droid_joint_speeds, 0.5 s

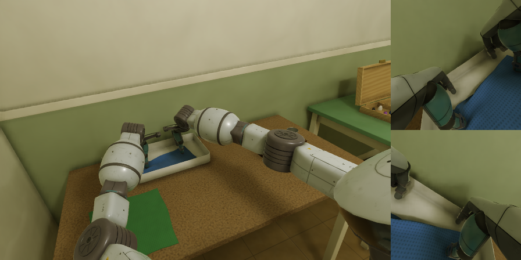R joints 124 -5 -81 29 -121 61 -142, 1082 93 28, 0 0 -100, 100 1 0, 41, tips 21 14 154, 22 98 155, 9 54 91. L joints 109 31 -55 60 50 -70 22, 1044 286 28, 0 -1 -100, -100 -1 0, 44, tips 21 -13 154, 22 -99 156, 8 -55 88. Torso joints 262. Base. Camera 104 299 671, 84 -26 -48, -34 -94 -8

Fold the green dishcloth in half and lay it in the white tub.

[0.10, 0.11, -0.05, 0.31, 0.04, 0.16, 0.16, 0.59, 0.000, 0.000, 0.000, 0.000, 0.003, 0.000, 0.000, 0.000, 0.000, 0.01, 0.20, 0.07, 0.34, 0.07, -0.21, 0.06, 0.59, 0.000, -0.010, 0.002, 0.000, 0.000, 0.000, 0.000, 0.000, 0.009, 0.000, 0.000, 0.000, 0.000]
